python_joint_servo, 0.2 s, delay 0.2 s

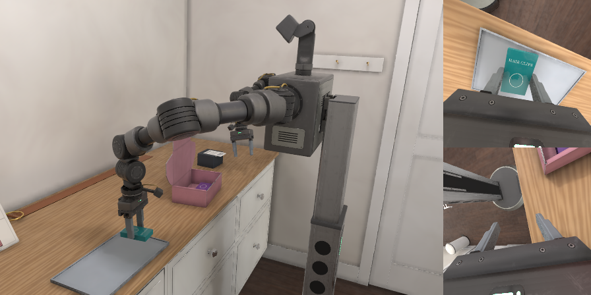R joints 88 49 -107 124 -65 8 76, 359 -243 160, -25 26 -93, 97 0 -26, 76. L joints 93 66 -122 89 -63 3 -59, 429 555 102, -6 0 -100, -14 99 0, 53. Torso joints 873. Base. Camera -240 1421 708, 38 -88 -28, -91 -41 4
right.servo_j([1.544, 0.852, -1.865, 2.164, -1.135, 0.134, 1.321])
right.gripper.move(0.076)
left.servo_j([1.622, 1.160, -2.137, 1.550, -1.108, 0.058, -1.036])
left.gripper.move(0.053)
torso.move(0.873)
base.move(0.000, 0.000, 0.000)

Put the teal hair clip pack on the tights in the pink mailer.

right.servo_j([1.541, 0.852, -1.866, 2.163, -1.134, 0.131, 1.319])
left.servo_j([1.616, 1.099, -2.046, 1.775, -1.174, -0.008, -0.520])
left.gripper.move(0.043)
torso.move(0.875)
